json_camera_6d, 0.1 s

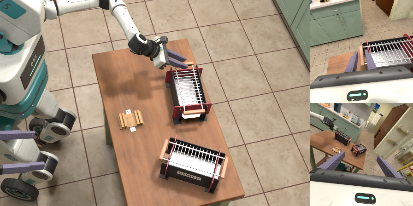R -363 142 1361, 88 -1 48, 39 60 -70, 128. L 123 -172 1924, 74 24 63, 15 85 -50, 28. Camera 2529, 6 -51 -86
{"right": {"position": [-0.363, 0.142, 1.361], "rotation": [0.282, -0.798, -0.532, 0.387, 0.602, -0.698], "gripper": 0.128}, "left": {"position": [0.123, -0.172, 1.924], "rotation": [0.658, -0.466, -0.591, 0.152, 0.851, -0.502], "gripper": 0.028}}

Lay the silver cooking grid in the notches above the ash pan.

{"right": {"position": [-0.363, 0.142, 1.361], "rotation": [0.283, -0.798, -0.532, 0.385, 0.603, -0.699], "gripper": 0.128}, "left": {"position": [0.116, -0.181, 1.906], "rotation": [0.658, -0.466, -0.591, 0.152, 0.851, -0.502], "gripper": 0.028}}
